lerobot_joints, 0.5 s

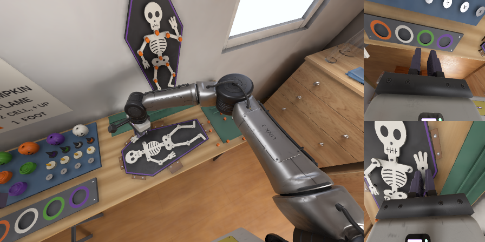R joints 88 8 -101 82 102 -67 -47, 504 91 61, -14 26 -96, 88 47 0, 9. L joints 119 92 -110 120 94 -98 34, 358 481 179, 0 0 -100, 9 -100 0, 18. Torso joints 230. Camera 222 -21 582, 46 -16 -87, -32 -95 0
{"right_j1.pos": 88.0, "right_j2.pos": 7.7, "right_j3.pos": -100.8, "right_j4.pos": 82.4, "right_j5.pos": 102.0, "right_j6.pos": -66.8, "right_j7.pos": -46.6, "right_grip.pos": 9, "left_j1.pos": 118.7, "left_j2.pos": 91.8, "left_j3.pos": -110.3, "left_j4.pos": 120.4, "left_j5.pos": 93.5, "left_j6.pos": -97.6, "left_j7.pos": 34.4, "left_grip.pos": 19, "t1.pos": 230.3}

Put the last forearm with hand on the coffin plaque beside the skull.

{"right_j1.pos": 87.8, "right_j2.pos": 7.6, "right_j3.pos": -100.9, "right_j4.pos": 82.3, "right_j5.pos": 101.8, "right_j6.pos": -66.6, "right_j7.pos": -46.6, "right_grip.pos": 0, "left_j1.pos": 118.7, "left_j2.pos": 91.8, "left_j3.pos": -110.3, "left_j4.pos": 120.4, "left_j5.pos": 93.5, "left_j6.pos": -97.6, "left_j7.pos": 34.4, "left_grip.pos": 19, "t1.pos": 230.3}
